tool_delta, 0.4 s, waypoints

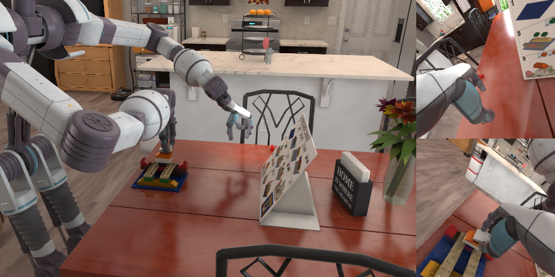R -162 545 1304, 0 100 0, 16 0 99, 25, tips 22 35 153, 34 81 154, 9 80 154. L 147 567 1491, -1 100 -1, -94 -2 -35, 37, tips 22 -18 153, 21 -97 154, 9 -54 93. Base. Camera 1452, 0 36 93, 100 -1 0

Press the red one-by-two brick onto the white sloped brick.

R500499501500500500485t504535486i498483494m499483493 L485391521502499433499t500500500i500500500m500500500 B500500500
